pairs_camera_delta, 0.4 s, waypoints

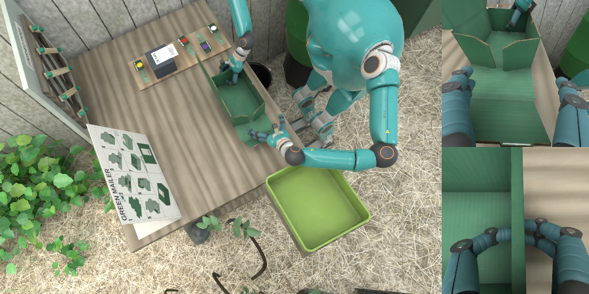R 20 -308 1476, -39 58 72, -46 -80 39, 4, tips 0 -11 127, 12 12 130, -12 10 130. L 187 -94 1316, -34 -55 76, 89 -44 9, 126, tips 0 75 145, 12 -74 147, -12 -74 147. Base. Camera 1254, -11 -39 -92

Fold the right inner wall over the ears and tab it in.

R: position x=-7 y=+0 z=+10 rotation rx=-0.8 ry=-2.5 rz=+0.7 grip=+8 thumb thumb_x=+0 thumb_y=-5 thumb_z=+0 index index_x=+0 index_y=+4 index_z=+0 middle middle_x=+0 middle_y=+5 middle_z=+0 | L: position x=-1 y=+0 z=+1 rotation rx=+0.0 ry=+0.1 rz=+0.0 thumb thumb_x=+0 thumb_y=+0 thumb_z=+0 index index_x=+0 index_y=+0 index_z=+0 middle middle_x=+0 middle_y=+0 middle_z=+0 | base forward=+0 left=+0 turn_left=+0.0
